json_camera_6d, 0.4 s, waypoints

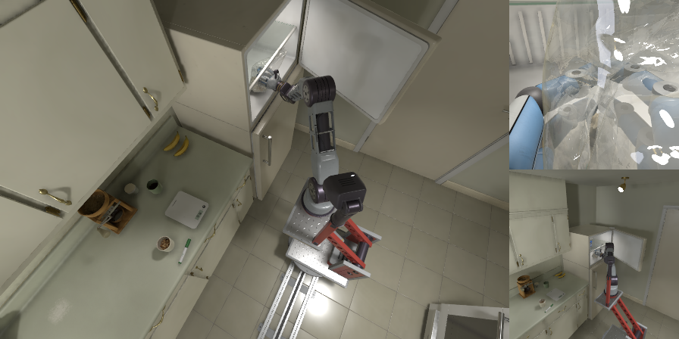R 27 -564 1358, -73 -61 32, 68 -66 31, 0, tips 17 1 145, 18 15 149, -18 10 149, -18 -5 145. Base. Camera 2251, -4 -46 -88
{"arm": {"position": [0.027, -0.564, 1.358], "rotation": [-0.018, -0.444, -0.896, 0.683, -0.660, 0.313], "gripper": 0.000, "thumb": [0.017, 0.001, 0.145], "index": [0.018, 0.015, 0.149], "middle": [-0.018, 0.010, 0.149], "ring": [-0.018, -0.005, 0.145]}, "base": [0.000, 0.000, 0.000]}

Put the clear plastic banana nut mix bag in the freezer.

{"arm": {"position": [-0.027, -0.600, 1.398], "rotation": [0.002, -0.418, -0.909, 0.687, -0.659, 0.305], "gripper": 0.000, "thumb": [0.018, 0.025, 0.129], "index": [0.018, -0.028, 0.120], "middle": [-0.018, -0.032, 0.119], "ring": [-0.018, 0.029, 0.122]}, "base": [0.000, 0.000, 0.000]}
